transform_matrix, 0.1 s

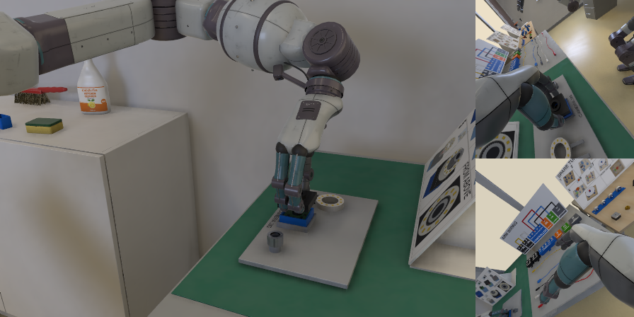R 701 -41 281, -9 93 -36, 93 -5 -36, 119, tips 21 -14 152, 30 130 154, 6 130 155. L 480 633 69, 0 0 -100, -42 91 0, 50, tips 21 -21 153, 34 -92 155, 9 -92 154. Camera 942 123 406, -72 59 -37, 64 76 -4
right matrix: 0.356 0.930 -0.091 0.701 0.366 -0.049 0.929 -0.041 0.860 -0.364 -0.358 0.281; gripper: 0.119; thumb: 0.021 -0.014 0.152; index: 0.030 0.130 0.154; middle: 0.006 0.130 0.155
left matrix: -0.905 -0.425 -0.001 0.480 -0.425 0.905 0.002 0.633 0.000 0.002 -1.000 0.069; gripper: 0.050; thumb: 0.021 -0.021 0.153; index: 0.034 -0.092 0.155; middle: 0.009 -0.092 0.154

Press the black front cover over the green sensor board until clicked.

right matrix: 0.356 0.930 -0.091 0.701 0.366 -0.049 0.929 -0.041 0.860 -0.365 -0.358 0.281
left gripper: 0.036; thumb: 0.020 -0.031 0.151; index: 0.033 -0.087 0.154; middle: 0.009 -0.088 0.153
